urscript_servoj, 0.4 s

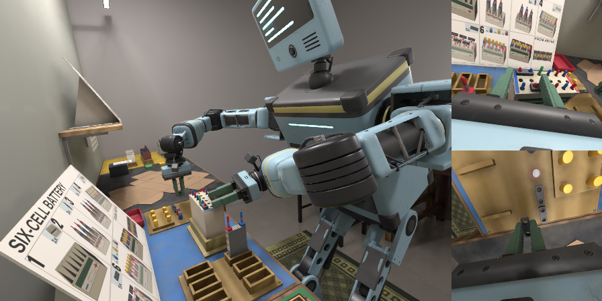R joints 122 61 -106 99 -89 79 -53, 505 -372 59, -1 1 -100, 100 0 -1, 13. L joints 114 7 -112 123 2 -100 112, 474 -54 144, 94 -24 -23, -24 -97 3, 50. Torso joints 406. Base. Camera 675 485 408, -41 -88 -22, -89 44 -10
servoj([2.1248, 1.0716, -1.8430, 1.7239, -1.5487, 1.3733, -0.9265]) # right
rq_move(224) # right
servoj([1.9856, 0.1225, -1.9605, 2.1526, 0.0355, -1.7385, 1.9527]) # left
rq_move(140) # left
set_torso([0.406])
set_base([0.000, 0.000, 0.0000])

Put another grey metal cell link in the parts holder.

servoj([2.0556, 1.0441, -1.8922, 1.6839, -1.5863, 1.2666, -0.9307]) # right
rq_move(255) # right
servoj([1.9793, 0.1209, -1.9756, 2.1434, 0.0666, -1.7178, 1.9317]) # left
set_torso([0.407])
set_base([0.000, 0.000, 0.0001])
